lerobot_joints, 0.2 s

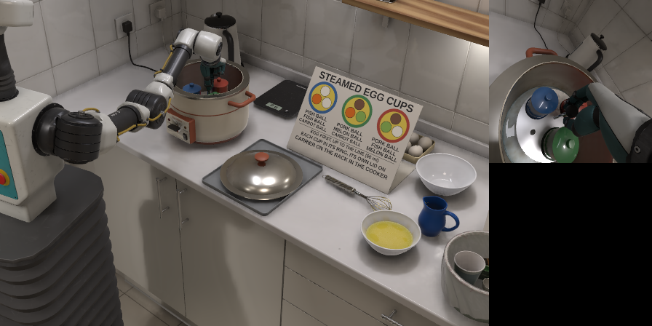R joints 67 -5 44 10 -76 -18, 722 -146 166, 0 0 -100, 92 38 0, 8, tips 14 34 123, 24 60 125, 7 54 124, -10 43 56, -22 41 51. Torso joints 407. Base. Camera -952 -1046 1236, 73 34 -59, 42 -91 0
{"j1.pos": 67.1, "j2.pos": -4.5, "j3.pos": 44.3, "j4.pos": 9.5, "j5.pos": -75.7, "j6.pos": -18.3, "grip.pos": 9, "thumb_x.pos": 13.9, "thumb_y.pos": 34.2, "thumb_z.pos": 123.5, "index_x.pos": 24.4, "index_y.pos": 60.4, "index_z.pos": 125.4, "middle_x.pos": 6.6, "middle_y.pos": 54.4, "middle_z.pos": 124.2, "ring_x.pos": -10.1, "ring_y.pos": 43.2, "ring_z.pos": 56.0, "little_x.pos": -21.8, "little_y.pos": 41.2, "little_z.pos": 50.8, "t1.pos": 406.7, "forward.pos": 0.0, "left.pos": 0.0, "turn_left.pos": 0.0}

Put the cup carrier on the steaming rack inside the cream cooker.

{"j1.pos": 68.5, "j2.pos": -4.6, "j3.pos": 44.9, "j4.pos": 9.5, "j5.pos": -77.7, "j6.pos": -17.9, "grip.pos": 55, "thumb_x.pos": 14.9, "thumb_y.pos": 11.8, "thumb_z.pos": 124.0, "index_x.pos": 24.4, "index_y.pos": 82.8, "index_z.pos": 124.8, "middle_x.pos": 7.1, "middle_y.pos": 81.2, "middle_z.pos": 124.7, "ring_x.pos": -10.1, "ring_y.pos": 42.5, "ring_z.pos": 60.2, "little_x.pos": -21.3, "little_y.pos": 39.7, "little_z.pos": 55.4, "t1.pos": 406.7, "forward.pos": 0.0, "left.pos": -0.1, "turn_left.pos": 0.0}
